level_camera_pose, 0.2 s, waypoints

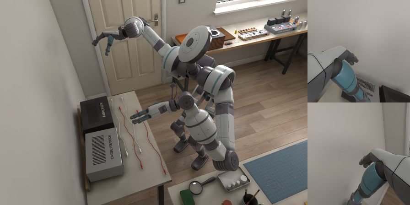R -395 724 1289, -62 65 -44, -70 -19 69, 119, tips 21 -14 152, 30 130 154, 6 130 155. L -95 841 775, -70 61 37, 60 22 77, 119, tips 21 13 152, 30 -130 154, 6 -130 154. Base. Camera 1277, -3 70 71, 100 4 0
R401681572438565456430481569119t500500500i500500500m500500500 L476710444430561537560522577119t500500500i500500500m500500500 B500500500

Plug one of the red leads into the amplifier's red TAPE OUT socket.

B486465524
